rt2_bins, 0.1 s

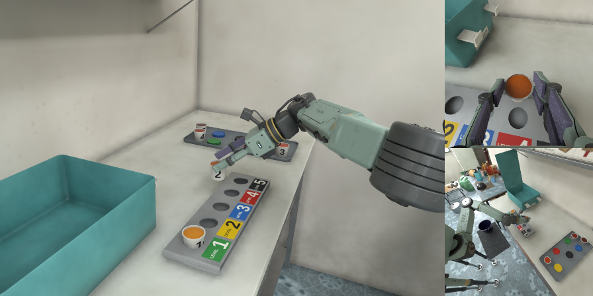R 724 197 110, 69 37 -62, 48 -88 0, 47. Base. Camera 240 787 459, 59 -72 -38, -76 -65 5

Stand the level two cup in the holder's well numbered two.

0 117 144 128 128 128 133 159 128 128 128
